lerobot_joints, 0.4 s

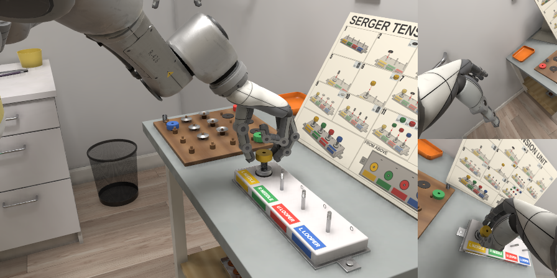R joints 109 75 -121 128 51 -51 96, 624 -262 886, 0 -1 -100, 100 -6 0, 31, tips 15 27 134, 26 74 136, 6 74 135, -11 43 69. L joints 62 77 -23 123 79 -98 55, 584 338 1087, 0 0 -100, -100 0 0, 104, tips 9 10 133, 25 -112 135, 6 -113 135, -11 -113 131. Torso joints 572. Base. Camera 381 -900 1222, 20 89 -41, 97 -24 -4
{"right_j1.pos": 108.8, "right_j2.pos": 74.8, "right_j3.pos": -121.2, "right_j4.pos": 127.9, "right_j5.pos": 50.5, "right_j6.pos": -51.3, "right_j7.pos": 95.9, "right_grip.pos": 30, "right_thumb_x.pos": 14.6, "right_thumb_y.pos": 26.8, "right_thumb_z.pos": 134.2, "right_index_x.pos": 25.5, "right_index_y.pos": 73.8, "right_index_z.pos": 135.6, "right_middle_x.pos": 6.4, "right_middle_y.pos": 74.2, "right_middle_z.pos": 135.5, "right_ring_x.pos": -10.6, "right_ring_y.pos": 43.2, "right_ring_z.pos": 68.9, "left_j1.pos": 61.9, "left_j2.pos": 77.2, "left_j3.pos": -23.2, "left_j4.pos": 123.2, "left_j5.pos": 78.6, "left_j6.pos": -97.9, "left_j7.pos": 54.9, "left_grip.pos": 100, "left_thumb_x.pos": 8.8, "left_thumb_y.pos": 10.0, "left_thumb_z.pos": 133.1, "left_index_x.pos": 24.9, "left_index_y.pos": -112.4, "left_index_z.pos": 134.9, "left_middle_x.pos": 6.5, "left_middle_y.pos": -112.6, "left_middle_z.pos": 135.3, "left_ring_x.pos": -11.3, "left_ring_y.pos": -113.3, "left_ring_z.pos": 131.3, "t1.pos": 572.0, "forward.pos": 0.0, "left.pos": 0.0, "turn_left.pos": 0.0}

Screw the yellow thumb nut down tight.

{"right_j1.pos": 117.0, "right_j2.pos": 76.2, "right_j3.pos": -132.7, "right_j4.pos": 121.6, "right_j5.pos": 72.8, "right_j6.pos": -19.8, "right_j7.pos": 43.1, "right_grip.pos": 30, "right_thumb_x.pos": 14.2, "right_thumb_y.pos": 27.3, "right_thumb_z.pos": 134.1, "right_index_x.pos": 25.5, "right_index_y.pos": 73.9, "right_index_z.pos": 135.6, "right_middle_x.pos": 6.4, "right_middle_y.pos": 74.2, "right_middle_z.pos": 135.4, "right_ring_x.pos": -10.6, "right_ring_y.pos": 43.0, "right_ring_z.pos": 70.5, "left_j1.pos": 61.9, "left_j2.pos": 77.1, "left_j3.pos": -23.3, "left_j4.pos": 123.2, "left_j5.pos": 78.5, "left_j6.pos": -97.9, "left_j7.pos": 54.9, "left_grip.pos": 100, "left_thumb_x.pos": 8.8, "left_thumb_y.pos": 10.0, "left_thumb_z.pos": 133.1, "left_index_x.pos": 24.9, "left_index_y.pos": -112.4, "left_index_z.pos": 134.9, "left_middle_x.pos": 6.5, "left_middle_y.pos": -112.6, "left_middle_z.pos": 135.3, "left_ring_x.pos": -11.3, "left_ring_y.pos": -113.3, "left_ring_z.pos": 131.3, "t1.pos": 572.2, "forward.pos": 0.0, "left.pos": -0.1, "turn_left.pos": 0.0}
